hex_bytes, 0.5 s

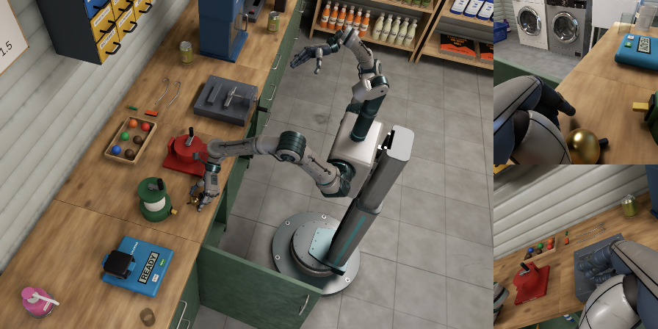R 310 1080 1314, -44 46 -77, -82 15 56, 93, tips 15 -10 122, 21 103 119, 4 105 123, -13 105 119, -28 102 98. L -113 1386 834, -58 77 -28, -42 1 91, 45, tips 15 -4 122, 16 -91 122, 6 -36 87, -9 -32 78, -18 -32 70. Camera 1804, 5 80 59, 100 -7 0

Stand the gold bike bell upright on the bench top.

800800800800800800000800800800800800800800800800800800800800800800835823781800800800866800800800800800800800800800800800800800800800
